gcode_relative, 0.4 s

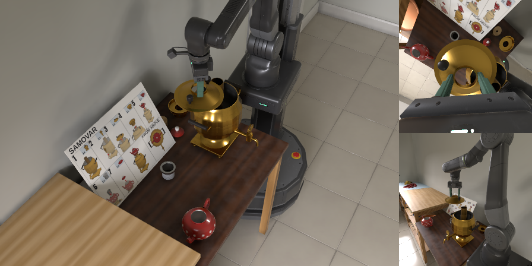R 492 -88 389, 1 0 -100, -83 -55 -1, 57. Camera 1564 436 1429, -62 -30 -73, -44 90 0

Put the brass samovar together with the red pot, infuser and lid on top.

G91 G1 X-88.3 Y11.2 Z-8.7 A-0.3 B-0.1 C-0.9 S45.5
